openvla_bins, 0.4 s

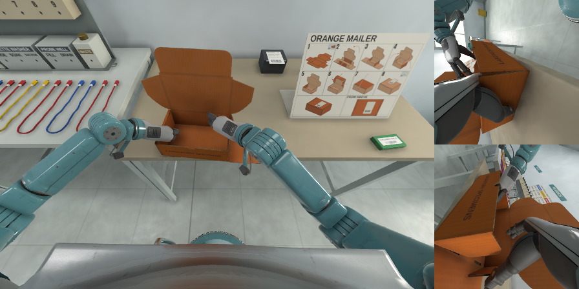R 27 -62 555, 6 -14 99, -87 -50 -2, 96, tips 15 -12 123, 21 105 124, 4 105 125. L -187 -45 602, -3 -15 99, -99 -11 -5, 3, tips 14 -38 123, 19 -56 123, 4 -56 125. Base. Head 1 57. Camera 500, 0 -55 -84

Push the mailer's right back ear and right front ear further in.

139 125 116 99 105 173 255 128 128 128 128 128 128 128 128 128 128 128 128 128 128 128 0 128 128 128 128 128 128 128 128 128 128 128 128 128 128
